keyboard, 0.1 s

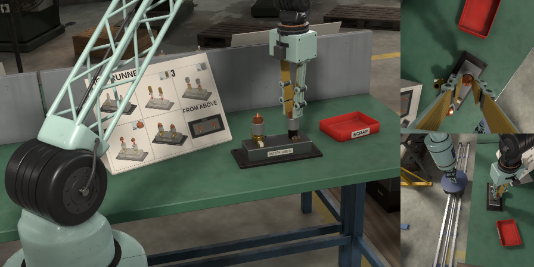R 233 693 1646, 0 100 0, 57 0 -82, 29. Camera 1691, -3 42 91, 100 7 0

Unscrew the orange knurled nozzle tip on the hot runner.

> z15
